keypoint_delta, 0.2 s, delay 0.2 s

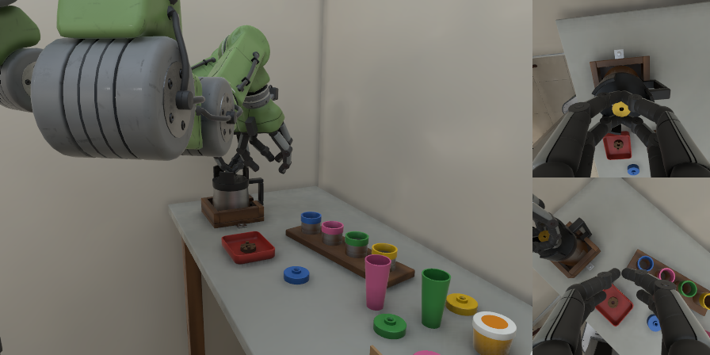R 10 221 923, 20 90 38, 91 -4 -40, 1, tips 18 -8 147, 18 9 146, -18 31 147, -18 -31 147. L -93 276 1080, 0 100 0, 97 0 26, 0, tips 19 3 145, 18 -4 145, -18 -3 145, -18 5 145. Base. Camera 1258, 0 27 96, 100 0 0

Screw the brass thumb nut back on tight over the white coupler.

R500500500504500498496500501t500499500i500500500m500500500r500500501 L500498500505499521495499479t499511501i500489502m500488501r500510501 B500500500
